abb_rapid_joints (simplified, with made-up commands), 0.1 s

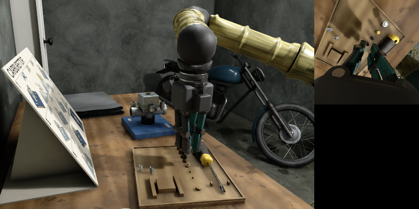R joints 111 26 80 112 106 85 149, 621 45 888, 2 -4 -100, -91 -41 -1, 17. Torso joints 448. Camera 746 655 1164, -8 -96 -28, -100 8 1
MoveAbsJ [111.3,25.9,80.4,111.7,106.2,85.1,149.0], v10, fine, tool0;
g_MoveTo 17.0;
Set_torso [447.8];

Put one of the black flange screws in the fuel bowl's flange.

MoveAbsJ [110.4,25.9,80.4,111.9,106.4,82.7,152.8], v150, fine, tool0;
